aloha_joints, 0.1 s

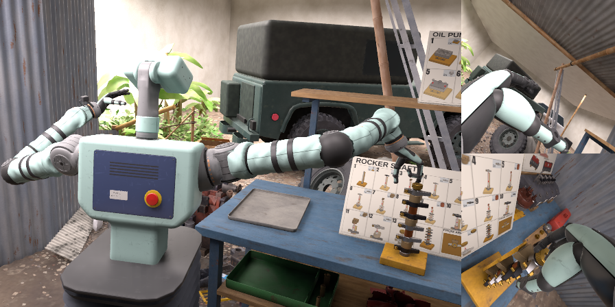R joints 96 131 -92 81 -137 97 -144, 222 -775 268, 0 1 -100, -9 -100 -1, 31, tips 13 8 105, 15 66 106, 6 37 62. L joints 24 65 12 119 108 -19 63, 483 253 430, 22 -97 15, -89 -26 -37, 81, tips 13 10 103, 18 -89 104, 3 -89 105. Torso joints 239. Base. Camera -984 -384 633, 96 13 -26, 15 -99 5
[0.417, 1.135, 0.207, 2.084, 1.885, -0.333, 1.096, 1.00, 0.013, 0.010, 0.103, 0.018, -0.089, 0.104, 0.003, -0.089, 0.105, 1.679, 2.293, -1.600, 1.419, -2.394, 1.687, -2.505, 0.38, 0.013, 0.008, 0.105, 0.015, 0.066, 0.106, 0.006, 0.037, 0.062, 0.239, 0.000, 0.000, 0.000]

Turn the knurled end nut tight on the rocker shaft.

[0.412, 1.138, 0.211, 2.088, 1.884, -0.331, 1.099, 1.00, 0.013, 0.010, 0.103, 0.018, -0.089, 0.104, 0.003, -0.089, 0.105, 1.681, 2.305, -1.609, 1.393, -2.381, 1.661, -2.525, 0.42, 0.013, 0.008, 0.105, 0.013, 0.072, 0.106, 0.006, 0.037, 0.063, 0.239, 0.000, 0.000, 0.000]
